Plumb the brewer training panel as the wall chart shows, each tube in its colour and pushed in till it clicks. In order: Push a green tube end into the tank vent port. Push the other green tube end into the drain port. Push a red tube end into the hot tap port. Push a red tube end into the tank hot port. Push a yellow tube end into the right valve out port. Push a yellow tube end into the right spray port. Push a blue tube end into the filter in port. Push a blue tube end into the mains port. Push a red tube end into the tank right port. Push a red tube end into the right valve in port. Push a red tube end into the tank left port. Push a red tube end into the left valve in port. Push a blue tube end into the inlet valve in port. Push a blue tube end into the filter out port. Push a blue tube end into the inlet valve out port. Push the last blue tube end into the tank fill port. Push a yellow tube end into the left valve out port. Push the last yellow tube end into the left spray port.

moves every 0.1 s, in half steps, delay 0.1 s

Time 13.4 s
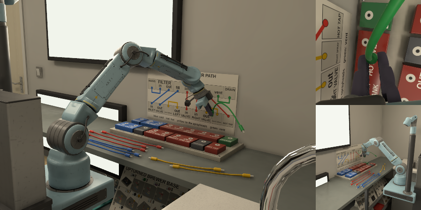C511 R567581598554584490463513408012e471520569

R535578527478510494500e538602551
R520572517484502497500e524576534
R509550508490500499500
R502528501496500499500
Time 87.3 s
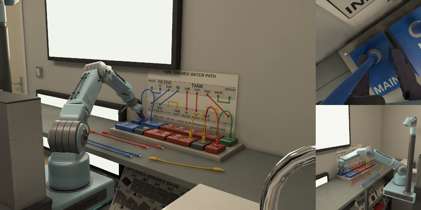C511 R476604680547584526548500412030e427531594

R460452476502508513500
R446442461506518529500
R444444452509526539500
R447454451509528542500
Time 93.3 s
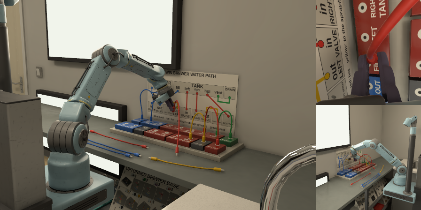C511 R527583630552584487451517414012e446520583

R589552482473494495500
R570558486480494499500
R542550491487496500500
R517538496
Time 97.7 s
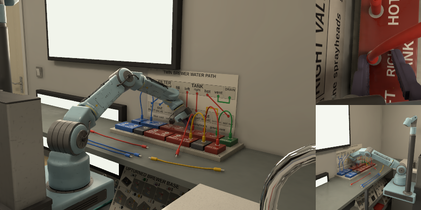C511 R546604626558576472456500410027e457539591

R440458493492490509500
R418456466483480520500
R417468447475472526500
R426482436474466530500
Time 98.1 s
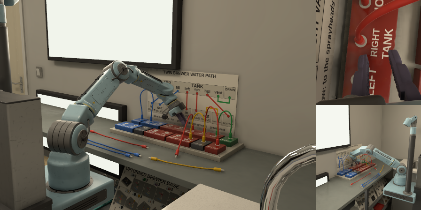C511 R533596622553579471467488407027e447524585

R437494432473464532500
R445500432475462532500
R450504433477462533500
R454504428477462533500
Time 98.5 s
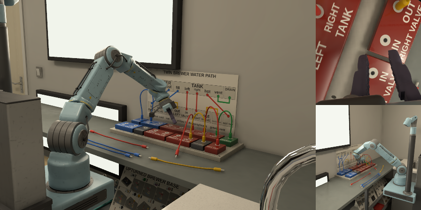C511 R519595608543585469498466406027e444510575

R459508428477460533500
R459512428480460533500
R463514423481460534500
R464516419484460534500
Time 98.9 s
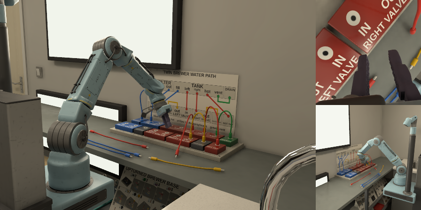C511 R510597592531589466535456417027e446502564

R466518417487464531500
R467518419488468526500
R474518432492474522500
R483514449495484515500
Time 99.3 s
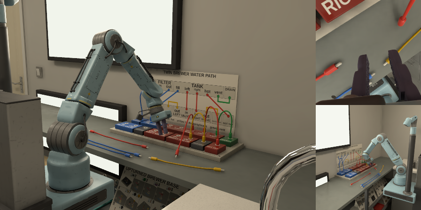C511 R503601574520591464565460435027e448496554

R492508469496492507500
R496502489
R498500499
hold
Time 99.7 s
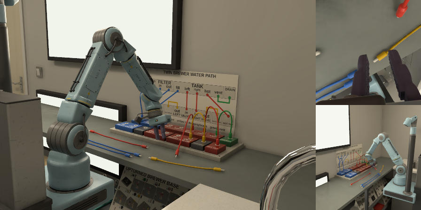C511 R501602569518591464570462440027e449495553

hold
R507506492
R520516480499504502500
R533518468496506502500
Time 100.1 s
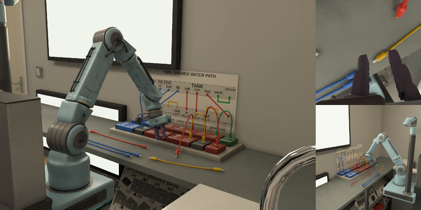C511 R503604567517591463570462439027e450496553

R544514461493506502500
R547520464493508502500
R548532472495508503500
R540538487496506502500
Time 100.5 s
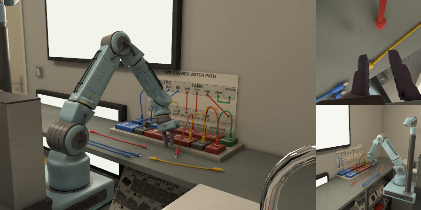C511 R513609559513590458567461437027e459501555

R534536500
R523528507
R515518505500500500473
R507508504
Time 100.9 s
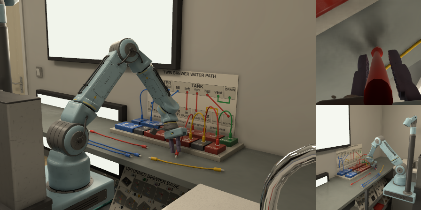C511 R518615560512589457566460437026e464507559

hold
hold
hold
hold
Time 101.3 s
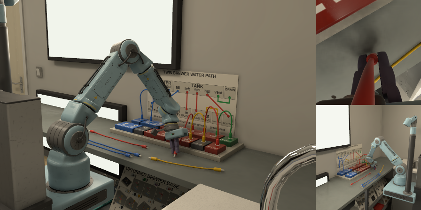C511 R519615560512589457566460437013e465507559

hold
R500488500501500498500
R502466504504500495500
R503442518509504487500
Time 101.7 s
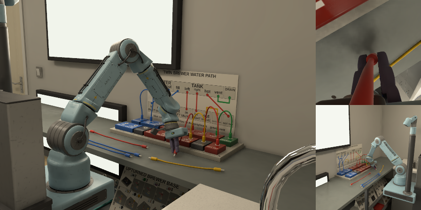C511 R519612560514590458566460436012e463505558

R506424536518508473500
R508418552526512464500
R510424562534514461500
R512440571540514463500
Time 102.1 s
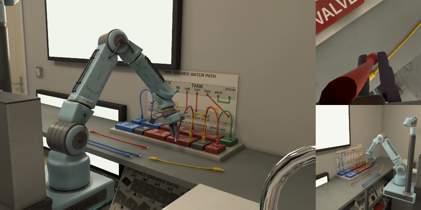C511 R520595571533590473550459424012e451496553

R514452578543516468500
R515470584546516474500
R515488590551516478500
R512512584547516482500
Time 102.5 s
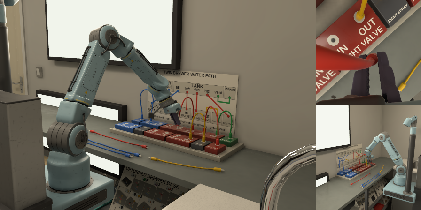C511 R524588589550587498533480408012e445494553

R511534576541514486500
R507544553529510491500
R503542527517506496500
R502530510507502498500
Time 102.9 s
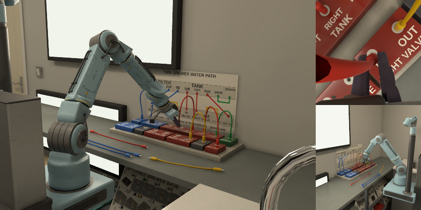C511 R525596600556581513524499403012e443500563

R502512501501500498500
hold
hold
R500502500
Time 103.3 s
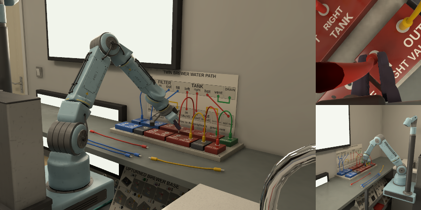C511 R525598601557581514524500403012e443501564

R498510499500500503500
R500516497500500506500
R501516498499500504500
R500512500
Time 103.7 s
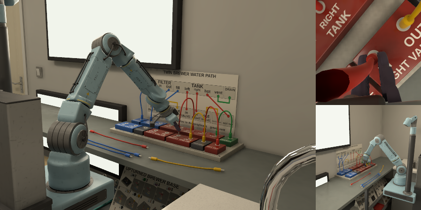C511 R526600600555582514524500403012e446502564

R500514500
R500516500
R500518500
R501522498
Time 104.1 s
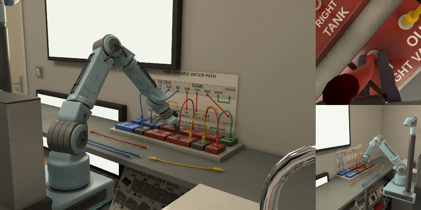C511 R525603601555582514524500403012e446503566

R501528498
R501534498
R501540498
R501540498
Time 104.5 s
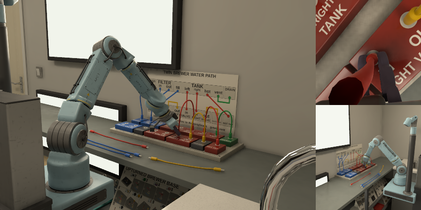C511 R525605601556581514524500403012e445505569

hold
hold
R501528498
R501516498
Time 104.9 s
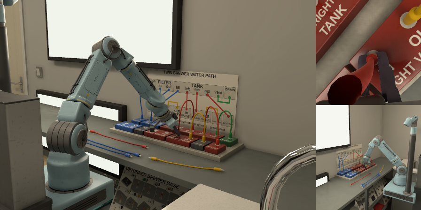C511 R525605601557581514524500403012e445505569

R501506498
R501498498
R501496498
hold
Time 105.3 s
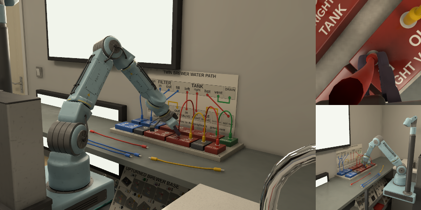C511 R525605601555582514524500403012e446504567

hold
R500500500
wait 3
R500500500500500500518
hold
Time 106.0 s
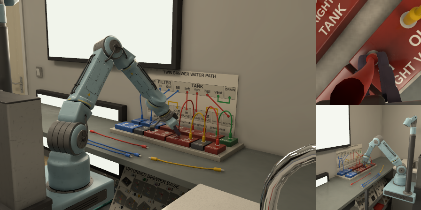C511 R525605601555583514524500403013e446504567

hold
hold
R493492499500500500497
R473474501500500503500
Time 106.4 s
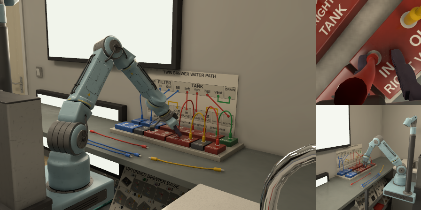C511 R525604601555583514524500403031e446504567

R445458505501504508500
R412450514503508524500
R391452522504512538500
R387460527505518546500
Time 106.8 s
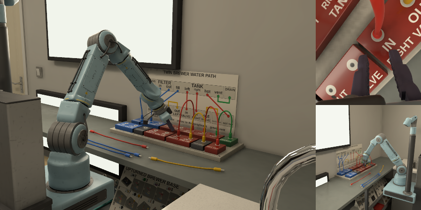C511 R511595603545588513519505402028e441495555

R388474535505520549500
R389482539505522549500
R391484541507524551500
R395490542507526551500
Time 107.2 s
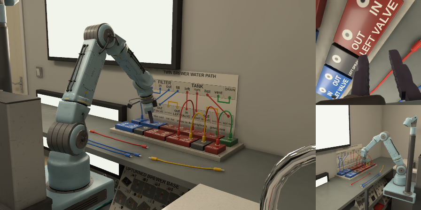C511 R486589610513598512500512401028e441492550

R400494543508528549500
R398498544508528549500
R397502546509530550500
R396506547511530549500
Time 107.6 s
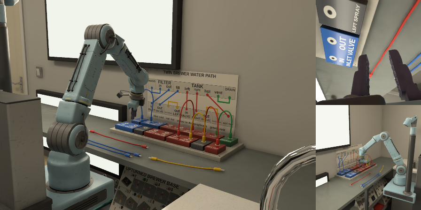C511 R464588619481596519475514404028e442493551

R394510549510528546500
R392514552510526546500
R390522553512526547500
R393532553513522543500
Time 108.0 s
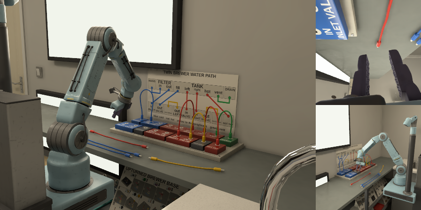C511 R441591630455583533452508413028e444496556

R400542551513518537500
R411554548512514532500
R433560535510510525500
R462556520507506517500
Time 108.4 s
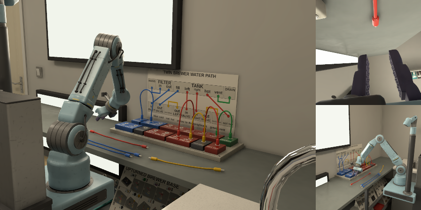C511 R420600641440566546440501420028e450505567

R485540508503504508500
R496520502
R497506500502500501500
R500502500
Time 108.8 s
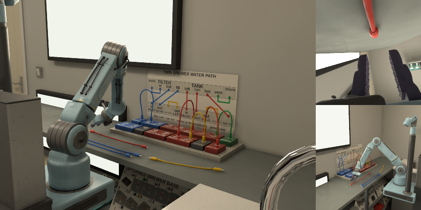C511 R417607643438562549438500421028e453510570

hold
R495506503
R484518510500502500500
R477528514500504500500
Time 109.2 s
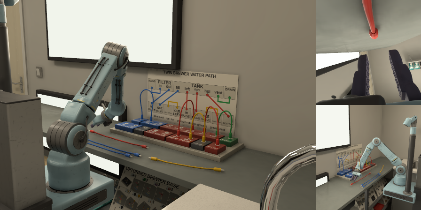C511 R416608643438561549438500421028e453511572

R478536513
R485536508500502500500
R493526505
R497516503500500500473
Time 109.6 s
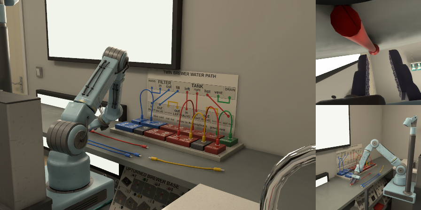C511 R412615646439561550436500423028e453516577

hold
R500502500
hold
hold
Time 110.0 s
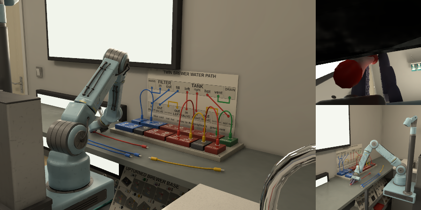C511 R412616646439561550437500423013e453517577

hold
R503494500
R506474500498502499500
R514448496497502495500
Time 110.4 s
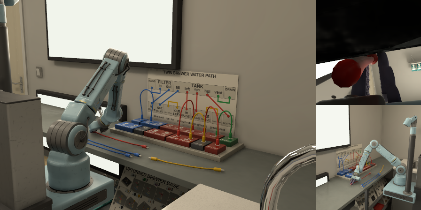C511 R412615646439561550436500423012e452515576

R531422492493504486500
R552408489490506478500
R573408486488510471500
R590414485486512464500
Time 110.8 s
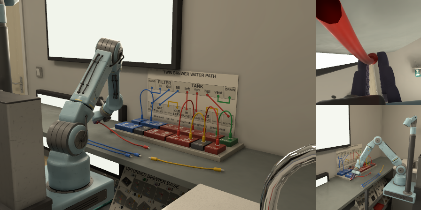C511 R421598644449571548434504425012e442500562

R598426484486512459500
R604436484484512454500
R607448487484510452500
R608456488482510450500
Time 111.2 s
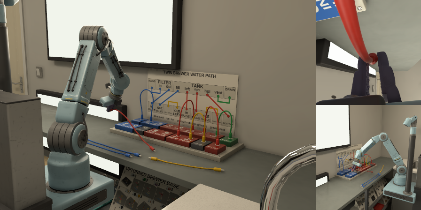C511 R442583640478588543431517430012e431492554

R608464488479510450500
R611470490476508448500
R612478493474504448500
R610486495471502451500
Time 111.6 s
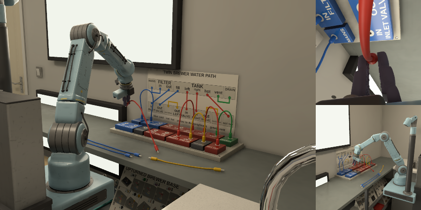C511 R466575637514595528436531430012e424494558

R613492495468500454500
R615498496464498459500
R620508498460496463500
R622518500459496468500
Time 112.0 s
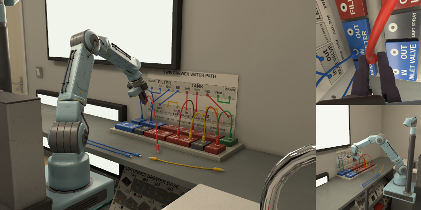C511 R491573636544590506446532422012e425503571

R625528499460494476500
R619540503464494487500
R619556503466494494500
R602568504472494499500
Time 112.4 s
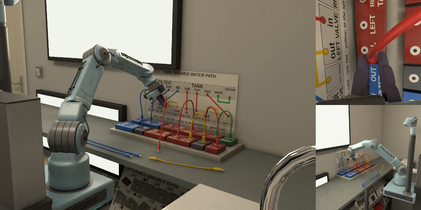C511 R517579636557581483453515413012e438522586

R577576503479496503500
R551574502486496504500
R526558501492498503500
R508536499
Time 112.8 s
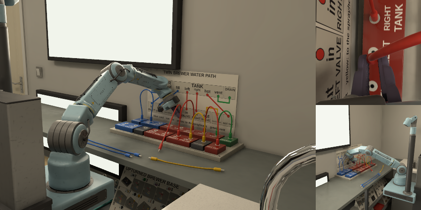C511 R532595637556579473456501410012e450537592

R502516501
R500504500
hold
hold
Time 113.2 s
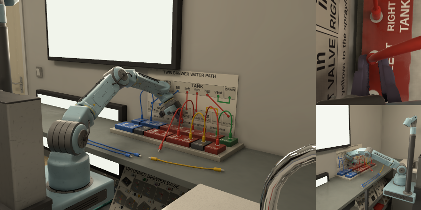C511 R533598637555579473455500410012e450538593

R499504502498500499500
R497508500497500497500
R497512500
R500512500
